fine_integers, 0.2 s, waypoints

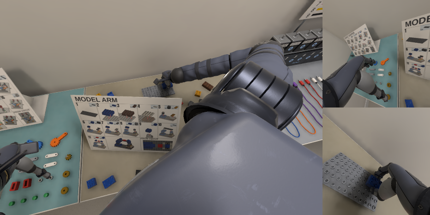R 424 -439 25, 1 0 -100, 89 -47 1, 25, tips 15 28 124, 24 68 125, 6 68 125, -10 43 56, -22 42 51. L 404 178 249, 0 0 -100, -100 0 0, 96, tips 15 12 123, 21 -106 124, 4 -106 125, -13 -107 122, -28 -104 102. Base. Head -46 62. Camera 94 -47 687, 33 -34 -88, -72 -69 0
42416,-43941,2482,26822,16208,68,2510,1496,2757,12355,2411,6773,12522,557,6762,12502,-977,4301,5599,-2202,4197,5073,40358,17759,24919,22213,-22209,-16,9600,1507,1201,12308,2108,-10568,12423,398,-10621,12530,-1253,-10690,12154,-2813,-10438,10222,0,0,0,-8106,10791

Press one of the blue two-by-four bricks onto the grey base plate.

42427,-43807,2366,26825,16218,62,1027,1904,6759,10552,2133,4752,11821,550,4794,11671,-996,4239,5586,-2169,4199,5063,40364,17771,24909,22211,-22209,-12,9600,1507,1201,12308,2109,-10568,12423,398,-10621,12529,-1253,-10690,12154,-2813,-10438,10221,2,0,3,-8099,10791
